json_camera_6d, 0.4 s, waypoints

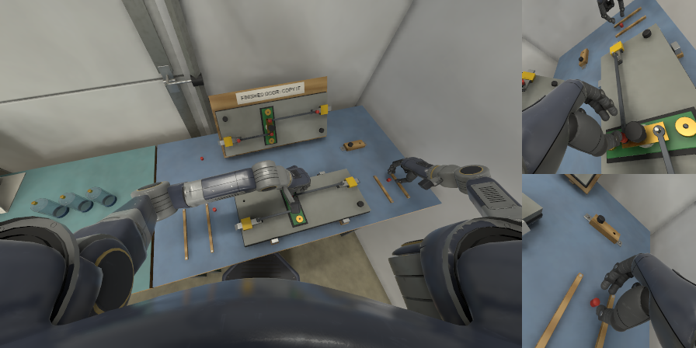R 559 8 737, -2 42 91, -26 -88 40, 24, tips 15 28 124, 24 66 125, 6 66 125, -10 40 66, -21 39 60. L 132 60 656, 7 46 88, -86 47 -18, 23, tips 15 -28 124, 24 -65 125, 6 -66 125, -10 -40 66, -22 -39 59. Base. Head 0 60. Camera 692, 0 -50 -87
{"right": {"position": [0.559, 0.008, 0.737], "rotation": [-0.966, 0.227, -0.126, -0.259, -0.877, 0.405], "gripper": 0.024, "thumb": [0.015, 0.028, 0.124], "index": [0.024, 0.066, 0.125], "middle": [0.006, 0.066, 0.125], "ring": [-0.010, 0.040, 0.066], "little": [-0.021, 0.039, 0.060]}, "left": {"position": [0.132, 0.060, 0.656], "rotation": [0.498, 0.752, -0.432, -0.865, 0.468, -0.181], "gripper": 0.023, "thumb": [0.015, -0.028, 0.124], "index": [0.024, -0.065, 0.125], "middle": [0.006, -0.066, 0.125], "ring": [-0.010, -0.040, 0.066], "little": [-0.022, -0.039, 0.059]}, "base": [0.000, 0.000, 0.000], "head": [0.001, 1.049]}

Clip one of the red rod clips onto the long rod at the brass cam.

{"right": {"position": [0.559, 0.009, 0.737], "rotation": [-0.966, 0.227, -0.127, -0.259, -0.877, 0.405], "gripper": 0.024, "thumb": [0.015, 0.027, 0.124], "index": [0.024, 0.066, 0.125], "middle": [0.006, 0.066, 0.125], "ring": [-0.010, 0.040, 0.066], "little": [-0.021, 0.039, 0.060]}, "left": {"position": [0.131, 0.068, 0.670], "rotation": [0.498, 0.753, -0.431, -0.865, 0.467, -0.184], "gripper": 0.022, "thumb": [0.015, -0.028, 0.125], "index": [0.024, -0.066, 0.125], "middle": [0.006, -0.066, 0.125], "ring": [-0.010, -0.040, 0.066], "little": [-0.021, -0.039, 0.059]}, "base": [0.000, 0.000, 0.000], "head": [0.002, 1.047]}
